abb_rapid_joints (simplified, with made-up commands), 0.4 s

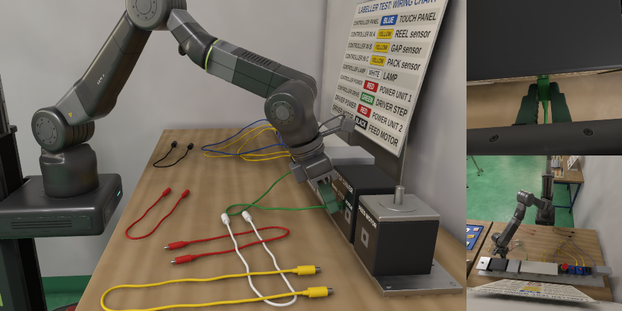R joints 26 54 56 14 48 -33, 696 -340 916, 42 0 -91, -1 -100 0, 14. Torso joints 432. Base. Camera 455 -1025 1242, 6 95 -30, 100 -7 -1
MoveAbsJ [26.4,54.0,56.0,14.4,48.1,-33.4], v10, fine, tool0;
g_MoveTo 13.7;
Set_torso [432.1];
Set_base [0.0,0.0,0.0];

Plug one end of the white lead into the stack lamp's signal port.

MoveAbsJ [26.5,53.9,56.1,14.2,48.5,-33.4], v10, fine, tool0;
g_MoveTo 24.7;
Set_base [-0.2,0.0,0.0];
